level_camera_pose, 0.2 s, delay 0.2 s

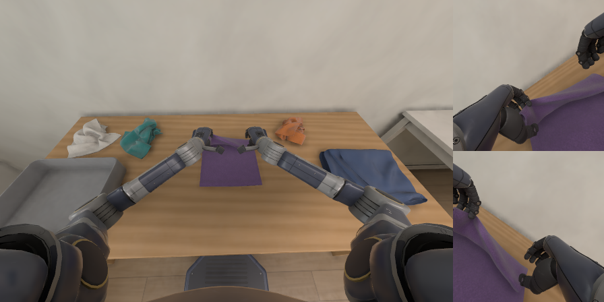R 108 548 494, -14 91 39, -8 -41 91, 31, tips 15 24 124, 21 69 125, 4 70 125, -13 70 122, -27 72 110. L -81 547 490, 12 91 39, -7 40 -91, 37, tips 15 -23 124, 21 -75 125, 4 -74 125, -13 -70 122, -28 -72 110. Base. Head 0 52. Camera 1427, 0 79 62, 100 0 0
R527637374486591539492459591031t500500500i500500500m500500500r500500500l500500500 L480637372512591539493540409037t500500500i500500500m500500500r500500500l500500500 B500500500 E500500

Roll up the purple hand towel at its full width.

R528635378488597521489477597036t500498500i500503500m500502500r500502500l500503499 L479635377511597521491522403040t500501500i499501500m501497500r500498500l500498500 E501500
